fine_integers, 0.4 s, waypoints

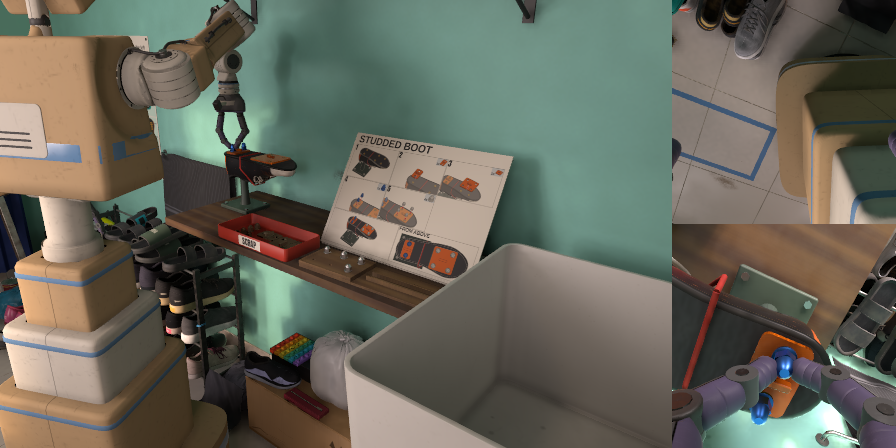R 493 -176 948, 0 0 -100, 6 100 0, 6, tips 0 -12 145, 0 11 146. L 272 219 726, 0 0 -100, 0 -100 0, 126, tips 0 75 146, 0 -74 147. Base. Camera -911 -860 1269, 91 24 -35, 26 -97 0
49264,-17571,94753,1006,31352,-22,617,0,-1154,14518,0,1123,14572,27235,21907,72627,31410,1,-39,12610,0,7457,14601,0,-7405,14655,0,0,0

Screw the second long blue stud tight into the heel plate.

48991,-17637,94729,14849,27639,14,0,0,312,13845,0,-957,13503,27217,21889,72647,31417,-1,-39,12610,0,7457,14601,0,-7405,14655,-11,10,1
